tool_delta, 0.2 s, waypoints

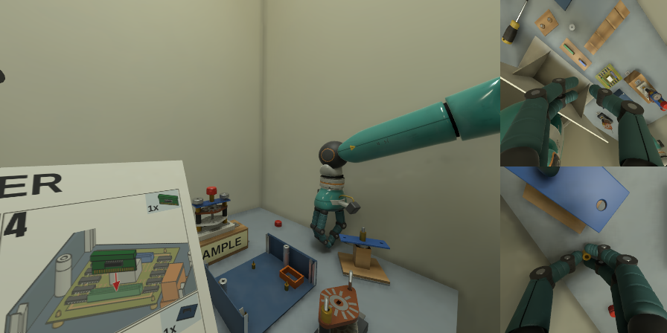R 216 250 437, -1 100 0, -95 -1 -30, 1, tips 0 -9 145, 12 10 146, -12 7 147. L -294 -39 142, 0 100 -1, 24 1 97, 16, tips 0 17 146, 12 -16 147, -12 -16 146. Base. Camera 277, 0 11 99, 100 0 0

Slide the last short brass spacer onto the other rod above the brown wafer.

R500500462500500500499t500504499i500497499m500496498 L500500500t500501500i500500500m500500500 B500500500
